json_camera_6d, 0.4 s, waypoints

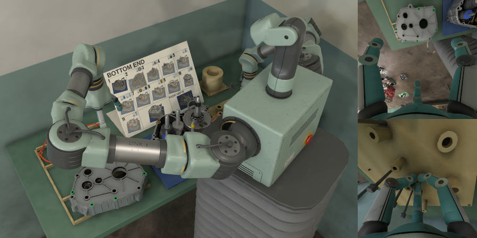R 334 -62 1878, 12 83 54, 35 -55 76, 4, tips 0 -9 146, 9 4 146, -10 6 147. L -244 7 1262, -1 71 70, 65 -53 55, 142, tips 0 82 147, 71 -41 147, -71 -41 147. Base. Camera 1295, 0 -71 -70
{"right": {"position": [0.334, -0.062, 1.878], "rotation": [-0.930, -0.096, 0.355, 0.347, -0.546, 0.762], "gripper": 0.004, "thumb": [0.000, -0.009, 0.146], "index": [0.009, 0.004, 0.146], "middle": [-0.010, 0.006, 0.147]}, "left": {"position": [-0.244, 0.007, 1.262], "rotation": [-0.764, -0.458, 0.455, 0.646, -0.535, 0.545], "gripper": 0.142, "thumb": [0.000, 0.082, 0.147], "index": [0.071, -0.041, 0.147], "middle": [-0.071, -0.041, 0.147]}, "base": [0.000, 0.000, 0.000]}

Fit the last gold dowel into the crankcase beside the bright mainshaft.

{"right": {"position": [0.330, -0.084, 1.863], "rotation": [-0.930, -0.096, 0.355, 0.347, -0.546, 0.762], "gripper": 0.000, "thumb": [0.000, -0.003, 0.143], "index": [-0.001, 0.001, 0.141], "middle": [0.001, 0.000, 0.141]}, "left": {"position": [-0.244, 0.007, 1.262], "rotation": [-0.764, -0.458, 0.455, 0.646, -0.536, 0.544], "gripper": 0.142, "thumb": [0.000, 0.082, 0.147], "index": [0.071, -0.041, 0.147], "middle": [-0.071, -0.041, 0.147]}, "base": [0.000, 0.000, 0.000]}
